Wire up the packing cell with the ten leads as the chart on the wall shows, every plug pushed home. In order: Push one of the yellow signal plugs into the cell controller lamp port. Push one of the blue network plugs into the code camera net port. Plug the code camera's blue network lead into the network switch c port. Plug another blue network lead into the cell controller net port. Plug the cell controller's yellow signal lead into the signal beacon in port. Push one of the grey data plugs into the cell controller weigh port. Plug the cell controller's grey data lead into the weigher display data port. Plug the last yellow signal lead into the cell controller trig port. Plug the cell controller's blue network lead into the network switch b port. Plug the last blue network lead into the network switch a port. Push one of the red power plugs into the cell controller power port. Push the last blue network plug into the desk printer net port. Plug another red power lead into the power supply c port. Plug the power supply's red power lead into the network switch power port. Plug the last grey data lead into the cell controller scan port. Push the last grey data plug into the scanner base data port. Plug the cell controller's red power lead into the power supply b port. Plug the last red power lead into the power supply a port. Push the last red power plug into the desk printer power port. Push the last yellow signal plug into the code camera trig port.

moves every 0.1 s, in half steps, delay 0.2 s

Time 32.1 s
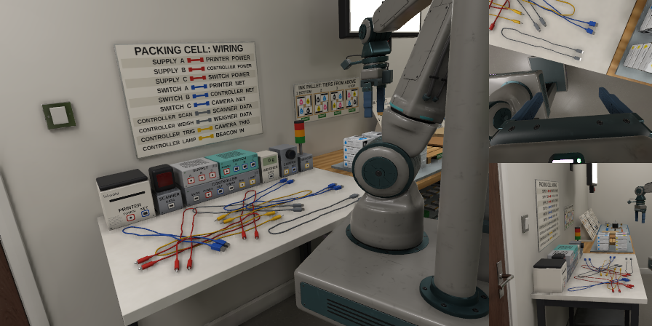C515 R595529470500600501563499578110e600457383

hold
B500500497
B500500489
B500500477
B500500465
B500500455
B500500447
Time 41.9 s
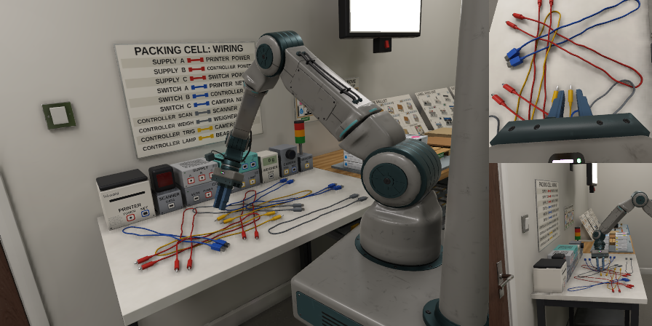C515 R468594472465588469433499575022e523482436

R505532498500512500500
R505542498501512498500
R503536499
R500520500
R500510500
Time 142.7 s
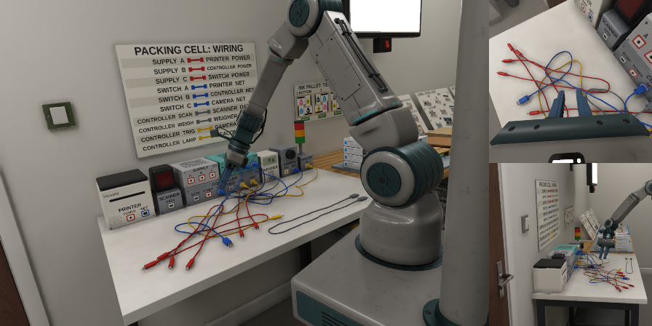C515 R471575469450587492483499598022e541465424

R471522391501438498500
R468524392501438498500
R468526392501438498500
R470528393501438498500
R472530393501438498500
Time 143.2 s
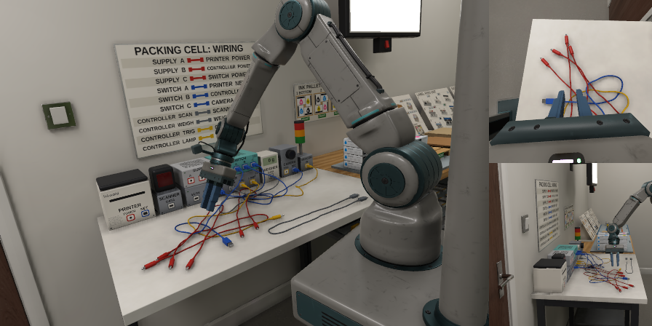C515 R463582439464588468431499573022e534467423

R473532400501444498500
R477536414502452501500
R482534444500468500500
R493530472500484500500
R497518490500494500500
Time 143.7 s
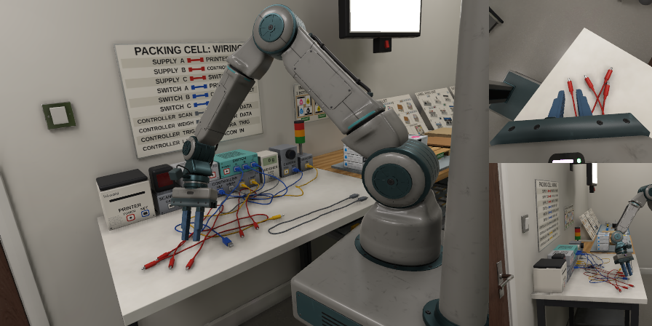C515 R455590412487589456404499527022e521474421

hold
hold
hold
R501518503e489508500
R500538504
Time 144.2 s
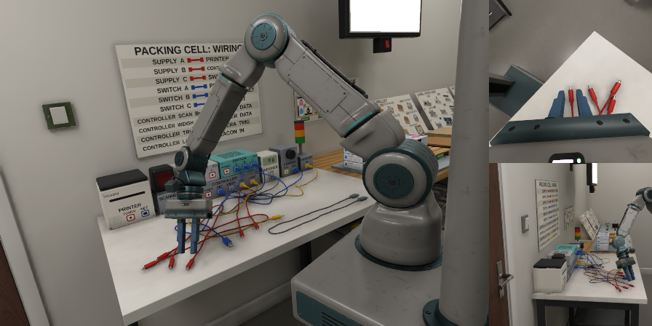C515 R454594409491589455402500520022e517477422

R500542504502500501500
R501534503
R502520501
hold
R499504502500500500478
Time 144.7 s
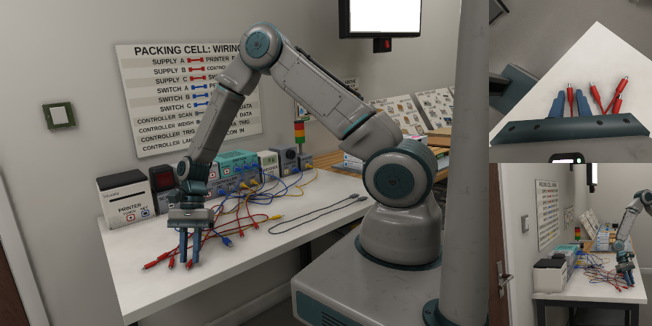C515 R454602409490589455402499520022e514481424

hold
hold
hold
hold
hold
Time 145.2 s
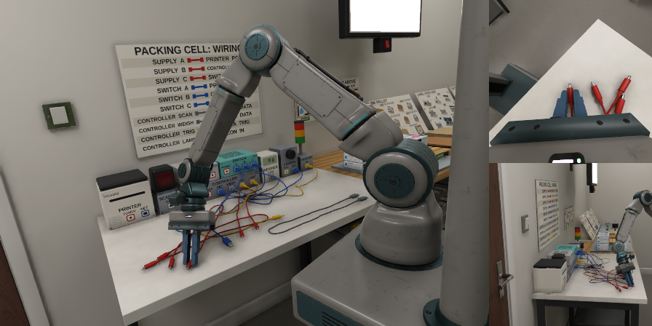C515 R455603409490589455402499520011e513482424

R498490499
R497470501
R500438506500504500500
R503412514500512500500
R505402532500524500500
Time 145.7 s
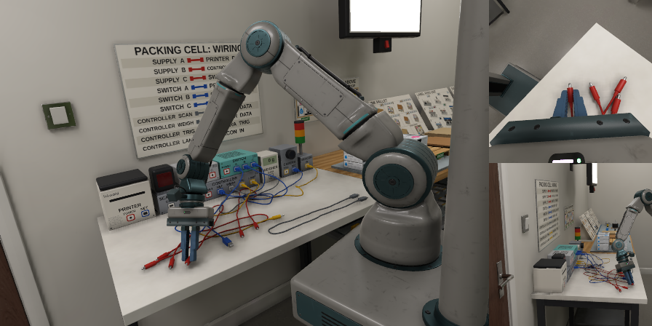C515 R454599409490589455402499520011e514480423

R507404550500536500500
R508420569498550499500
R510440581498560499500
R509456589500568500500
R510466593500570500500
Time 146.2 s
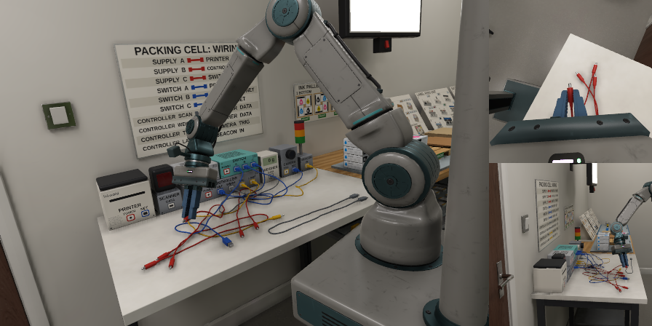C515 R456575422476589461414499551011e529467417

R510476593500570500500e523484485
R511484596500570500500e516490487
R510492593502570501500e509494493
R511500596502570501500e501498496
R511508596500570500500
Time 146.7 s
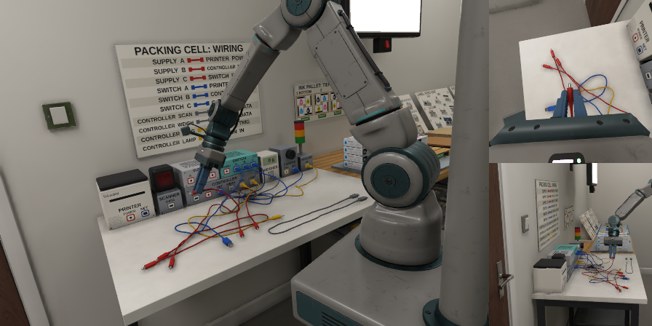C515 R458568447457588483462499593011e538462413

R509516595500570500500
R510526593502570501500
R510534592502570501500
R510540592500570500500
R510546592500568500500
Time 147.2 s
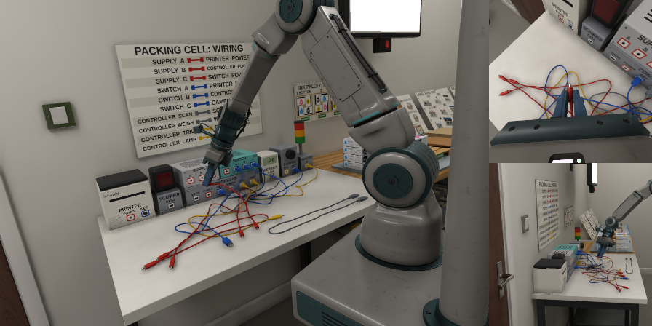C515 R461572473455588513527499596011e535464414

R509554589501566498500
R506558588501562498500
R497564582502552501500
R491568576502538501500
R486562561501520498500
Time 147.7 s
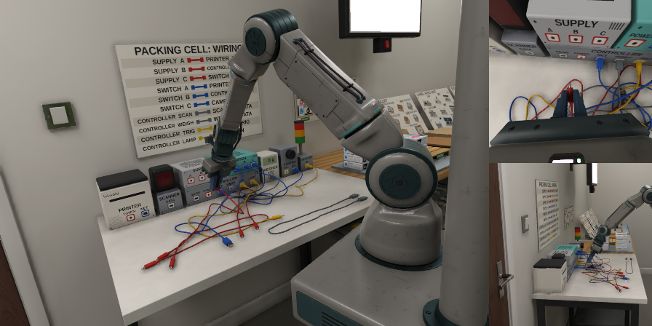C515 R463585497470588536577500564011e516475417

R481550544501508498500
R482530532
R487512523
R494502511
hold
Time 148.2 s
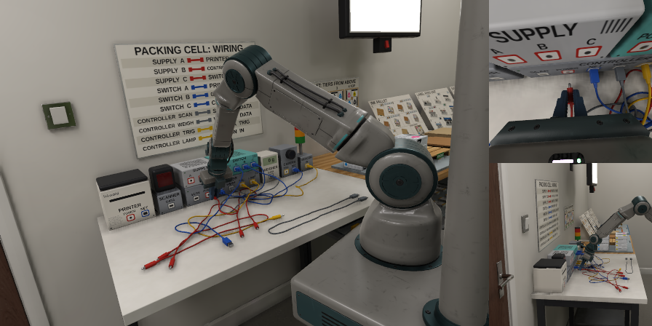C515 R459597510476588541585499552011e503491423

hold
hold
hold
hold
R493500506499500502500e494508500
R488500515
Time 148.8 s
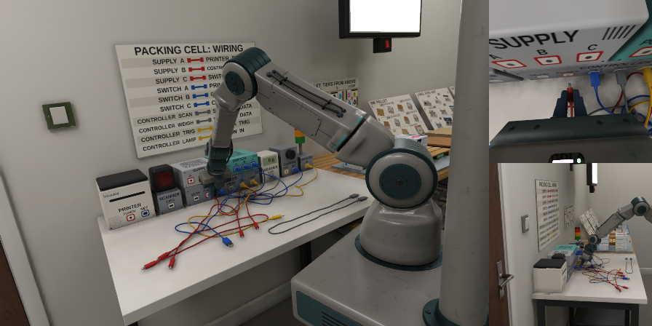C515 R458597511476588541585499553011e503492424

R487500518
R489500517
R490500515
R493500512
hold
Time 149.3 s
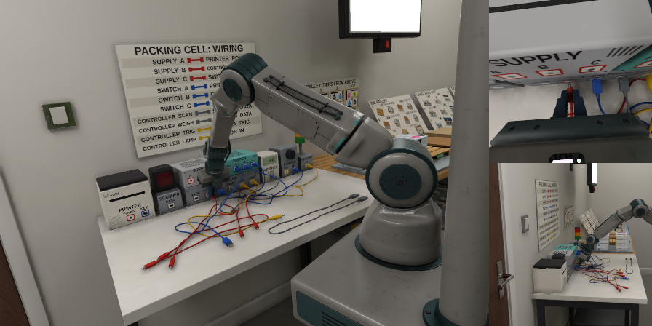C515 R456597514475588540585500553011e501496425

R495498507
hold
hold
hold
R493500514503500503500
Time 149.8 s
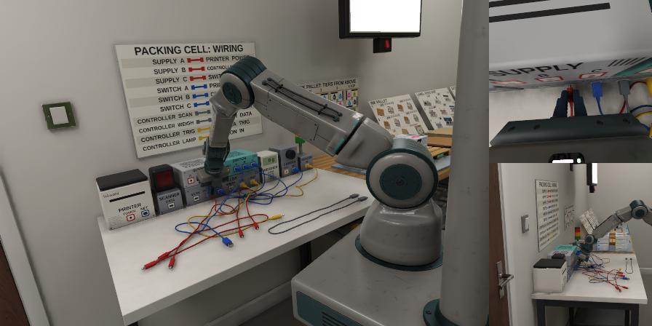C515 R455598515476588540585500553011e500497426

R489502519505500504500
R489502519
hold
hold
R498500506502500501500
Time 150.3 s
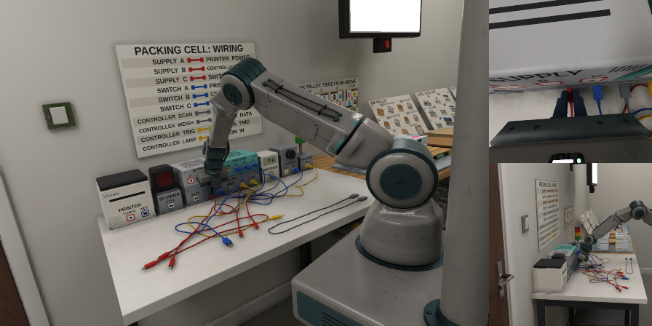C515 R454598517475588540585500553011e500498427

R503500499
R503500497500500500500
hold
hold
R503500499500500500511
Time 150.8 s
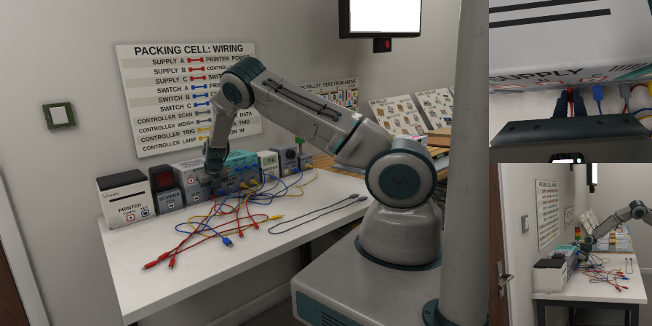C515 R454598517475588541585500553011e500497426

hold
hold
R499500497
hold
hold
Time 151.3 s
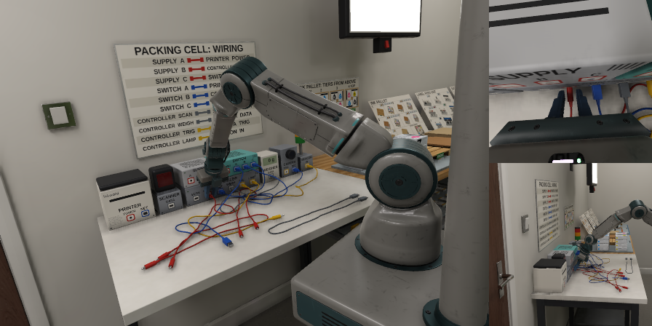C515 R455598516475588541585500553022e501497426

hold
R504486495
R509470486500502500500
R515456471500512500500
R518454458500526500504
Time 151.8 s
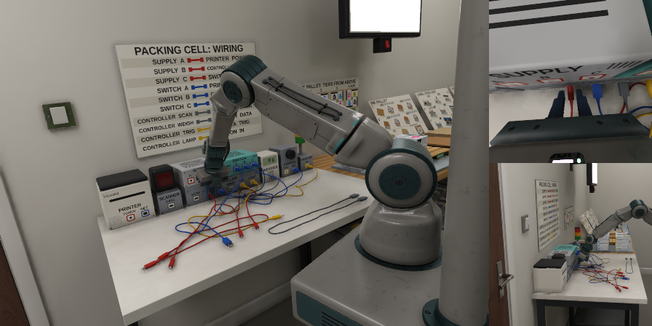C515 R455596515475588541585500553022e501496426

R517466444498546499500
R516480435498564499500
R513488430501576498500
R514488428501580498500e431574376
R517490427501582498500
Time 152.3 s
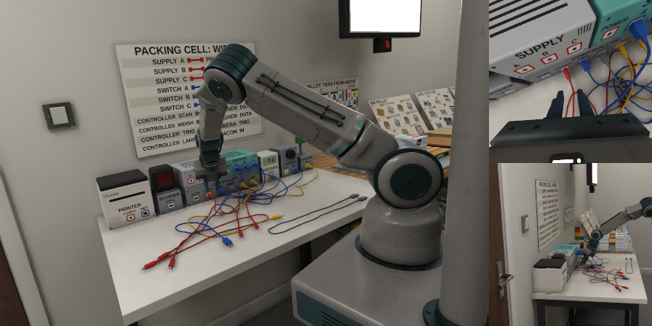C515 R460587502491588546599501516026e494493406

R518492430501582498500
R518494430501582498500
R519496428501582498500
R517500425501582498500
R517500427500582500500e486544486
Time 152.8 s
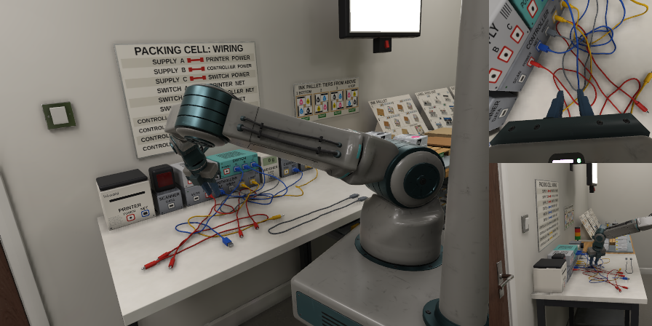C515 R464584483525588540584501445026e482510381

R519502428498580499500e489536494
R519504428498580499500
R519506428498582499500
R517506427498582499500
R517508427498582499500e496512499
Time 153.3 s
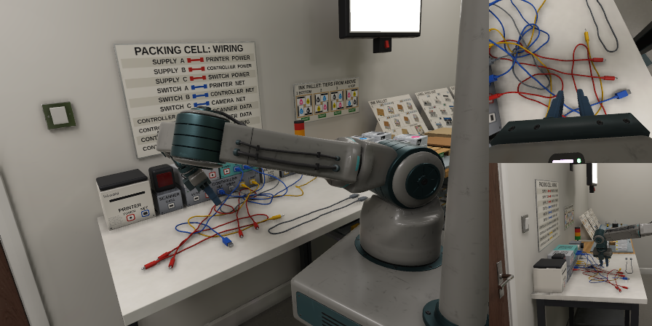C515 R469585463545588513524502403026e479520377

R517510425498582499500e497512490
R517512425498582499500
R517514427498580499500
R516518434498574499500
R514522441498566499500e501504479
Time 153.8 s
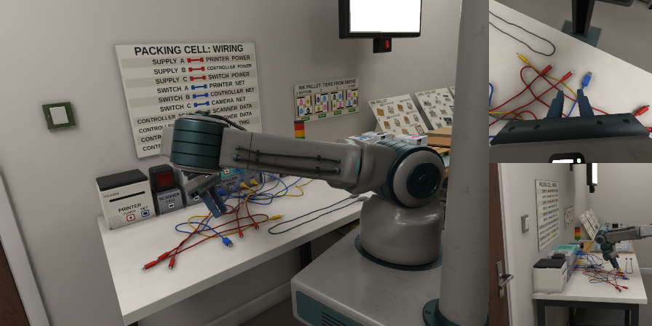C515 R474587444541589478451501413026e478522375

R508526460500544500500
R505528481500524500500
R503518493
hold
hold
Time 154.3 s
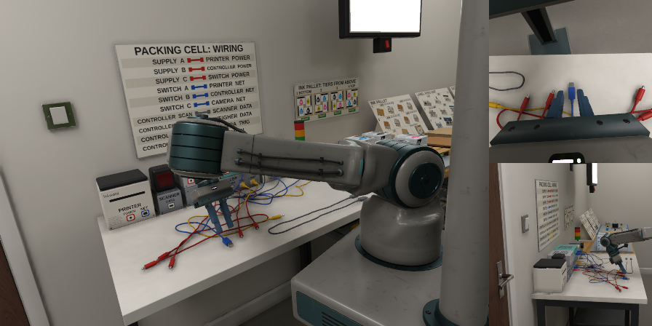C515 R477594433528589463419501441026e479523371

hold
R500510500500502500500
R499520497500504500500
R500532496500504500500
R501538496
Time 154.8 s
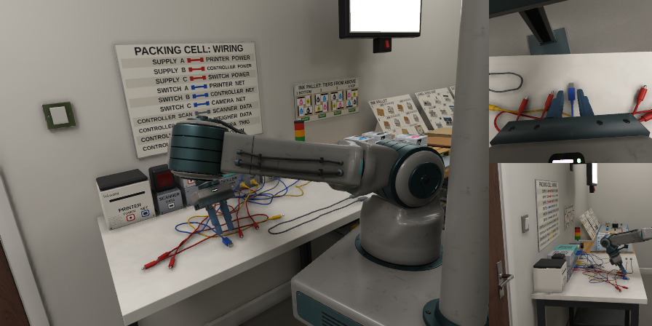C515 R477595432528589462419501442026e478524371

R501534498499502502500
R500522500
hold
R500506500
R500506500500500500475e498510499
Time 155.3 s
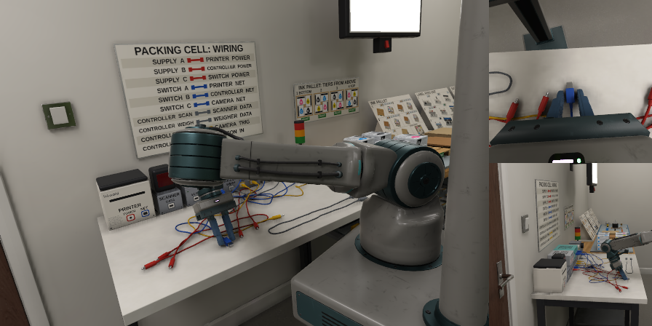C515 R477603432526589462417500444025e477527371

hold
hold
hold
hold
hold
R499490497
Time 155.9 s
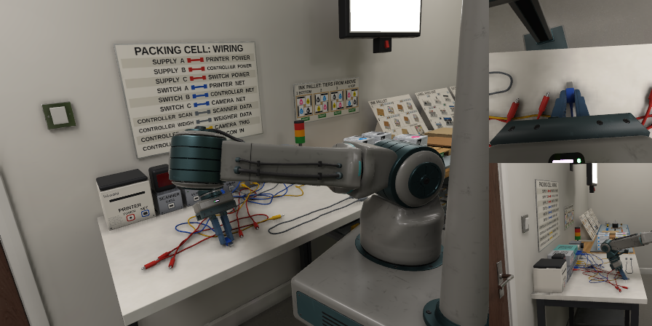C515 R477603432527588462417500444015e477528371

R498472499500498500500
R495438502500492500500
R489414507500484500500e511460493
R476410512500468500500e510464497
R464420521499450497500e514454509
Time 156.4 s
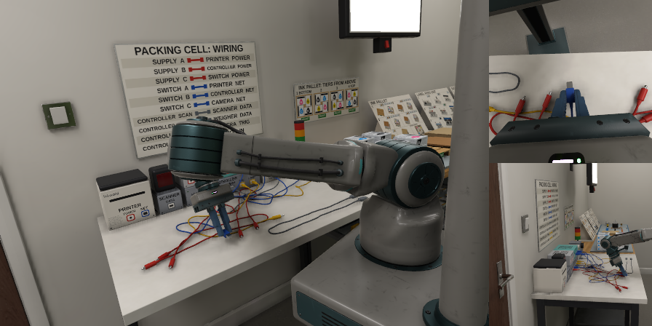C515 R476594432528589463420500440015e478524371

R453442529499434497500e513454518
R447460533500426500500e508474514
R443474532500422500500e500498506
R443480532500422500500
R445484533500424500500
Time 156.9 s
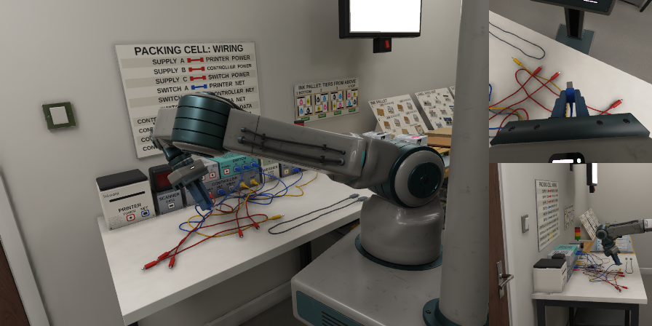C515 R464577439544588483462501407015e481514373

R445488533500424500500
R443494532500422500500
R443498532502422501500
R445502533502422501500e501504481
R443504532502422501500
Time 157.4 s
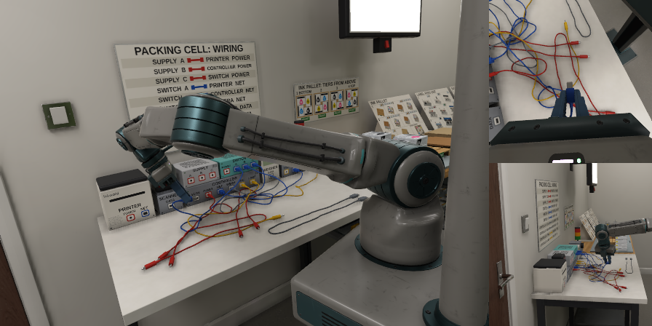C515 R449574447546587516534500406015e481514373

R445510533503422499500
R445514533500422500500
R445518533500422500500
R443522532502424501500
R443528532501424503500
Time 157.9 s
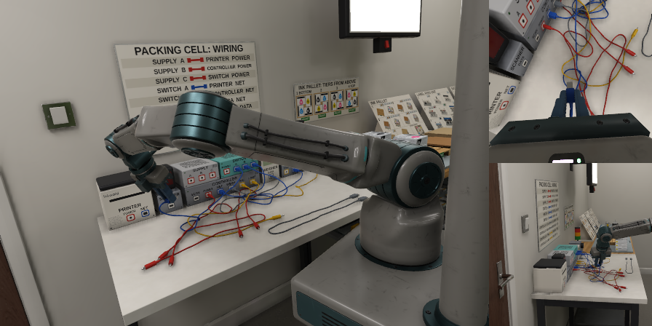C515 R434576456524587543588500452015e482513370

R445532533499422502500
R447536533499422502500
R447542533501426503500e506478553
R447550540501436503500e499496570
R448558547500448500500
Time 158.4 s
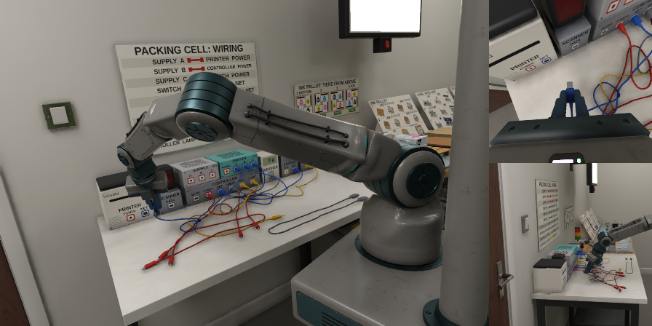C515 R418584465489586549598500522015e484507376

R458554548499468502500
R471546543499486502500
R482528532
R487512523
hold
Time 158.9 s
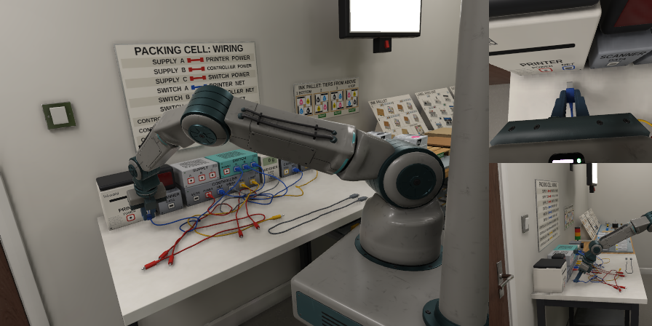C515 R407597476474586544585499553015e482512394

R499500504
hold
hold
R502500501
R501500503
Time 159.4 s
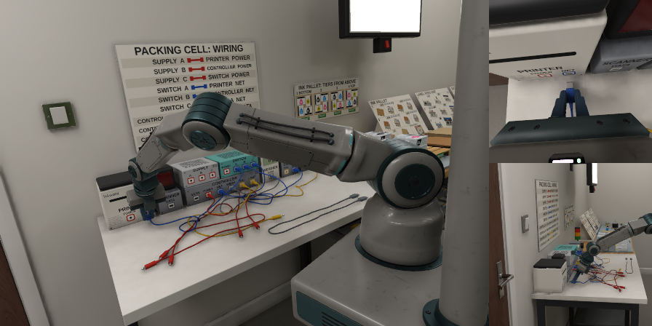C515 R405597478474586543585500552015e481515397

R496500509
R491500518
R488498521
R490500520
R491500518
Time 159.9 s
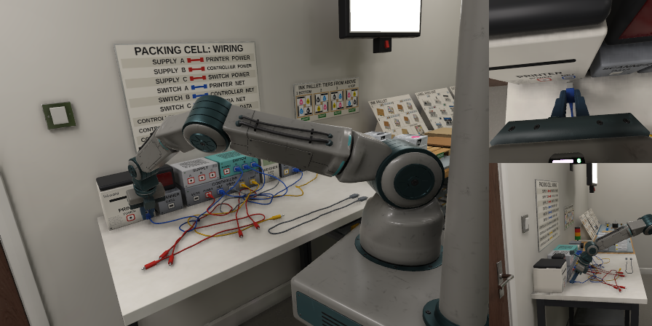C515 R404597480474586544585499552015e481516399

R492500516
hold
R497500507
hold
hold
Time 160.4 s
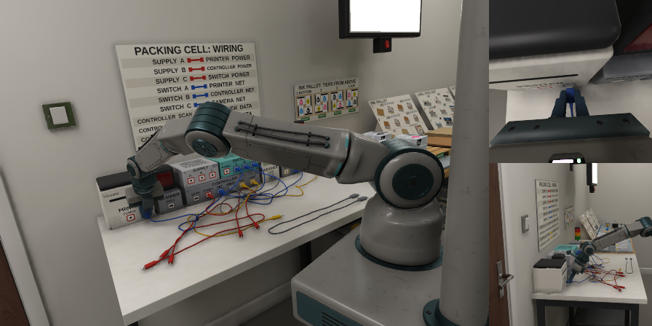C515 R402597483474586543585499552015e481520403

R496500509501500503500
R493500512
R492502516
R491502518504500501500
R492502516
hold
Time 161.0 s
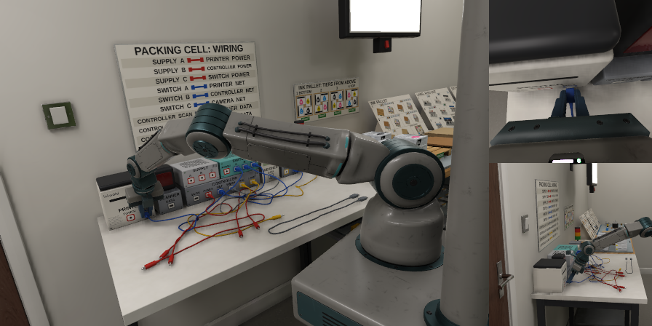C515 R402597484474586543585500552015e481521404

R494502511503500503500
hold
hold
hold
R498502506502500501500
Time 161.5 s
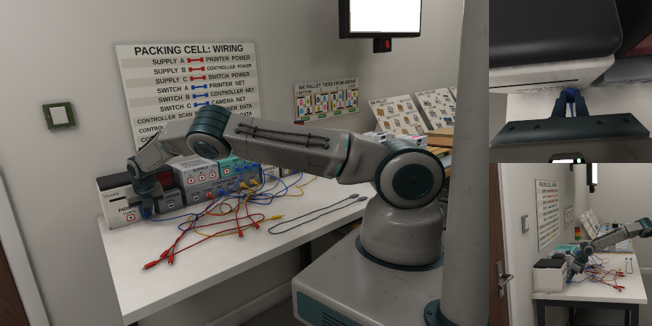C515 R401598484473586543585500552015e480521404

R503500499500500500500
R503500499
R503500499
R501500498
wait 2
R501500498498500499511
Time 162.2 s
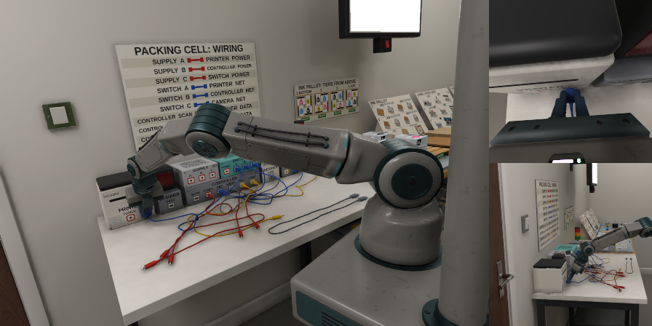C515 R401598484473586544585500553015e480521404

hold
hold
hold
hold
hold
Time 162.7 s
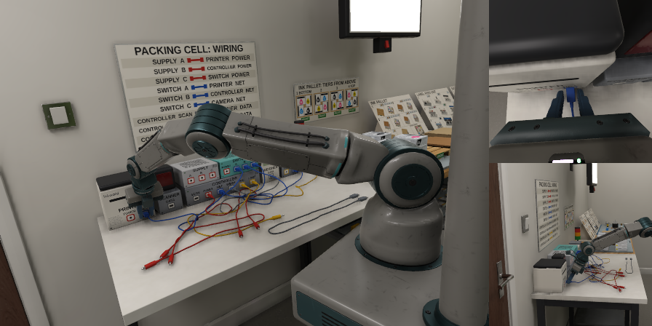C515 R401598484473586543585500553026e481521404

R506488496
R511474487
R522458476500492500500
R534452472500480500496
R552462470500460500500
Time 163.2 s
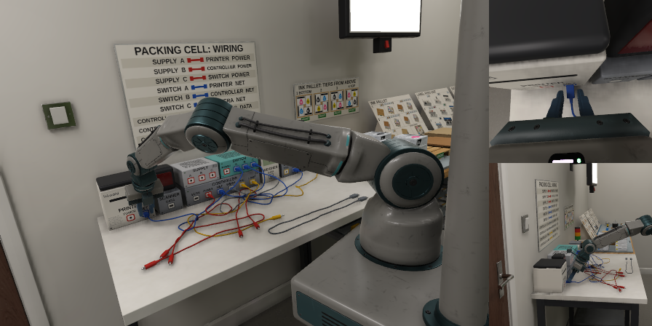C515 R403594482473586543585500553026e481518402

R565480469498442499500
R572488467499430497500
R573488465499426497500
R574488464498426499500e604432593
R574490464498424499500
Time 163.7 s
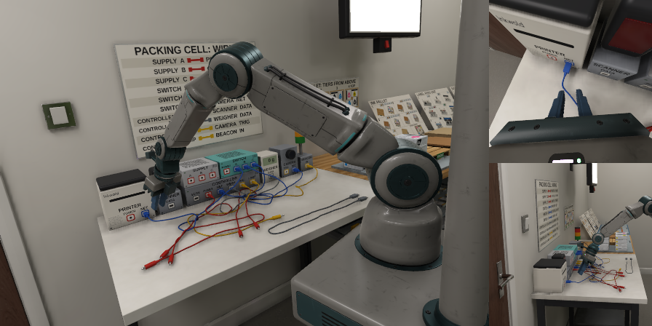C515 R419587474458587526551499586022e497491408

R574492464500424500500
R573494465498424499500
R575496466498424499500
R575500466498424499500
R575500466499424497500
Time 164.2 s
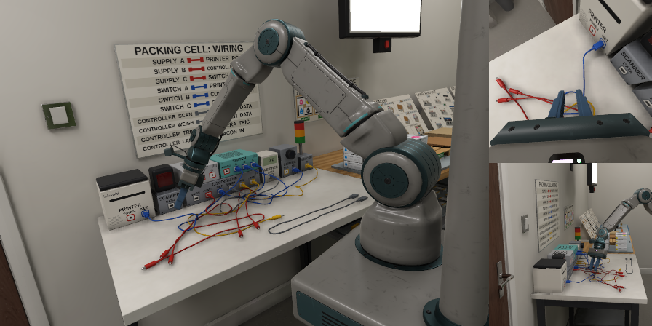C515 R438585464452587494484498599022e522478430

R577504467499426497500
R577506467499426497500e524504522
R577508467499424497500e517506517
R577510467499424497500e513506516
R577512467499426497500e510506512
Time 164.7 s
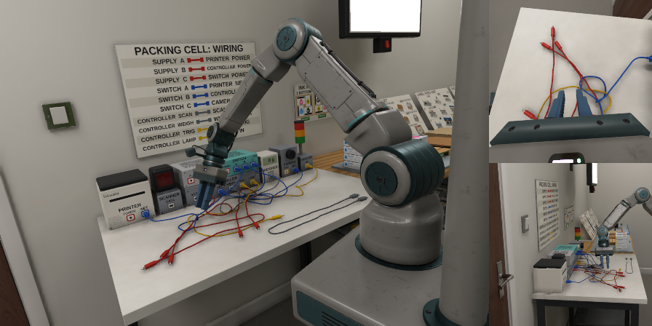C515 R459585455468588466425498566022e534477439

R577512467499426497500e507504509
R574514468499426497500e502504505
R569520470501432498500
R559526473500442500500
R541526481500460500500
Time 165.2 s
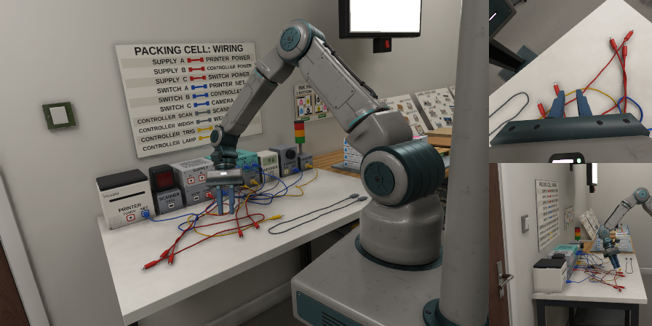C515 R479589446499589454400500502022e537478441

R522526491501480498500
R508516496501492498500
R500506500
hold
hold
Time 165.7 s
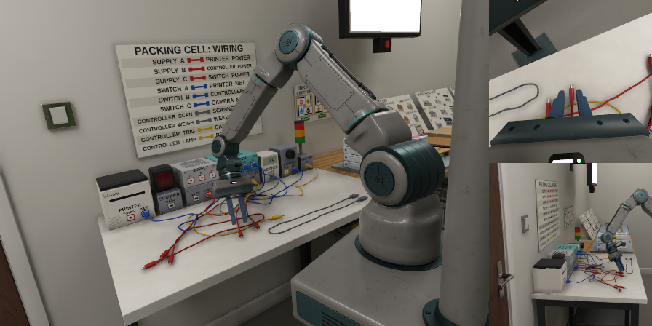C515 R486594442511589455403500477022e536480442

R500508500500504500500
R498518499500508500500
R498532499500508500500
R499538497500506500500
R498532499500504500500
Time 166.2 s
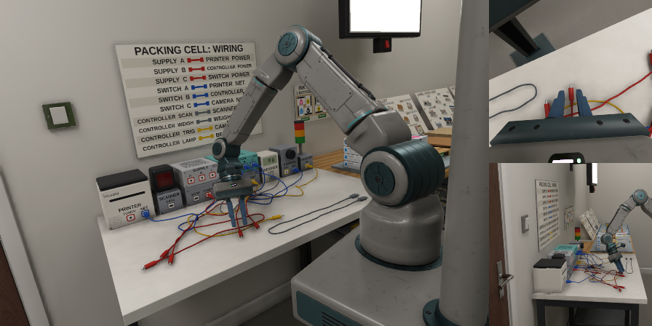C515 R486597443509589455402500480022e536481443

R500520500
R500510500
R500504500
R500504500500500500478
hold
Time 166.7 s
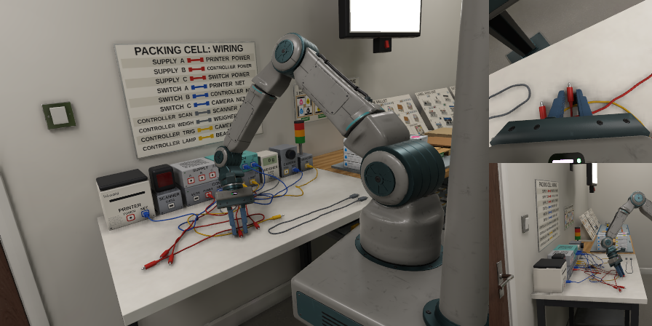C515 R486603442508589455402500482022e534484446

hold
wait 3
R503488499
R502468501500502500500
R498434506500508500500
R496412516500518500500
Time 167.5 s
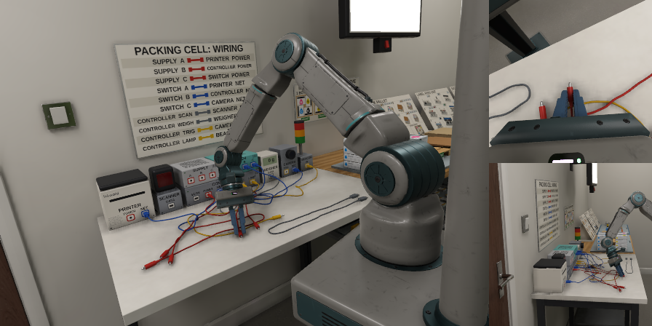C515 R486602442508589455402500483011e534484446

R494412532500540500500
R489424545497560501500
R487444557497572501500
R485460563500578500500
R485470563500580500500
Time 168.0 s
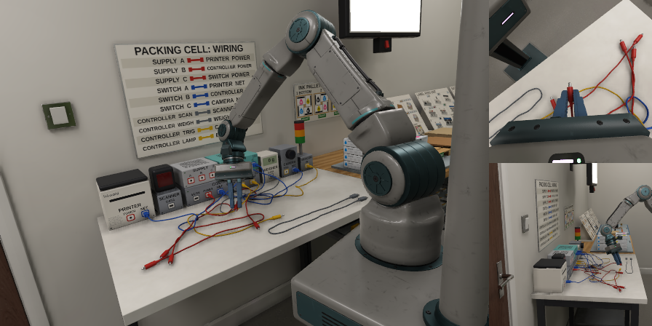C515 R484582449494589454401499511011e544473439

R485474563500580500500e515480476
R485478563500580500500e509480476
R484480565500580500500e507482475
R485486563500580500500
R484490565502580501500
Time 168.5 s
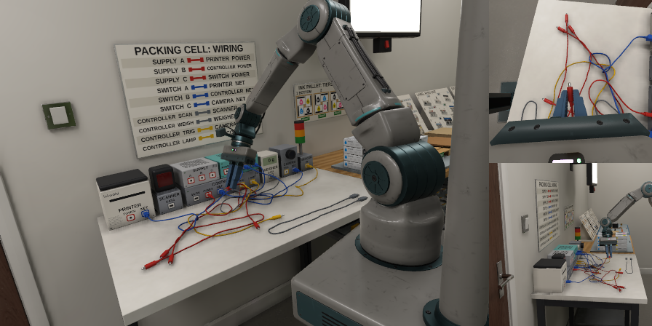C515 R480574465465589470434500575011e549468433

R484494565502580501500
R487498563500582500500
R485502563500582500500
R485506563502580501500
R484510565502580501500
